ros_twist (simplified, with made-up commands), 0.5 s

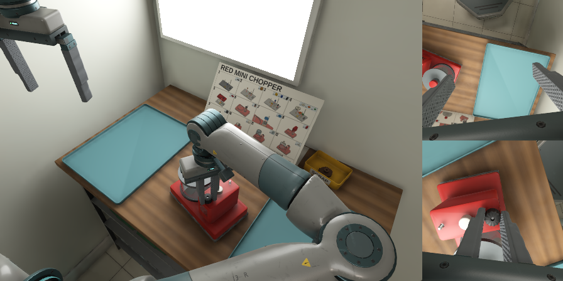R 458 -330 148, -1 0 -100, -60 80 1, 25. L 435 0 461, 0 0 -100, 0 100 0, 128. Camera 48 -456 803, 68 19 -71, 27 -96 0

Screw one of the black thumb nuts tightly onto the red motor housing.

right_twist: {linear: {x: 0.000, y: 0.000, z: 0.000}, angular: {x: -0.01, y: -0.01, z: -1.44}}
right_gripper: {position: 0.014}
left_twist: {linear: {x: 0.000, y: 0.000, z: 0.000}, angular: {x: 0.00, y: 0.00, z: 0.00}}
left_gripper: {position: 0.128}
